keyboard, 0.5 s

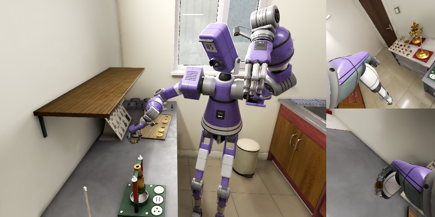R -183 673 1078, -9 100 -1, -99 -9 -15, 20, tips 15 28 124, 24 63 125, 5 62 126, -10 43 56. L 269 163 587, 0 100 0, 39 0 92, 96, tips 15 12 123, 21 -106 124, 4 -106 125, -13 -107 122. Base. Camera 783, 0 38 93, 100 0 0

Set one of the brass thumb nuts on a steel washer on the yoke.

R> d19 r29 s114 k1 q9 j2 x15
